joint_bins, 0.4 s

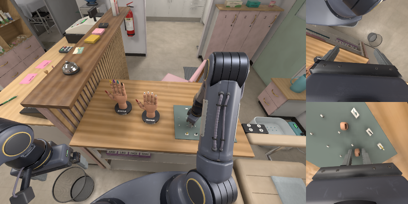R joints -2 39 -38 110 11 28 -69, 392 -372 27, 0 0 -100, -54 84 0, 29. L joints -32 -22 -6 128 -20 84 31, 221 214 292, 0 0 -100, 0 100 0, 110. Torso joints 547. Camera 46 -21 738, 63 -18 -76, -27 -96 0

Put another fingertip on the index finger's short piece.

128 128 128 128 128 128 128 6 128 128 128 128 128 128 128 255 128
